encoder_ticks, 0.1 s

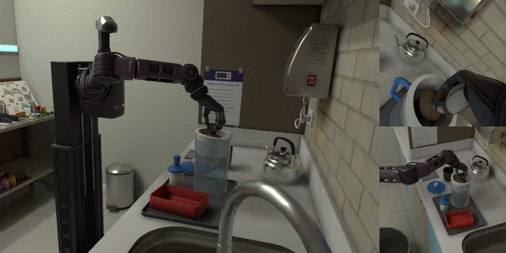R joints 118 48 -119 83 -92 54 -142, 615 -257 1121, 0 0 -100, 100 0 0, 17, tips 14 23 105, 18 53 106, 3 54 105, -10 46 103, -23 48 92. Torso joints 708. Camera 773 -1251 1360, -23 94 -23, 97 25 4
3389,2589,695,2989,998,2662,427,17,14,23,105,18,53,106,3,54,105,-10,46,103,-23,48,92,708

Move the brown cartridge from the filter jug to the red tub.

3391,2586,698,2983,1003,2667,421,3,16,36,102,17,44,104,4,51,105,-10,46,103,-23,48,92,708
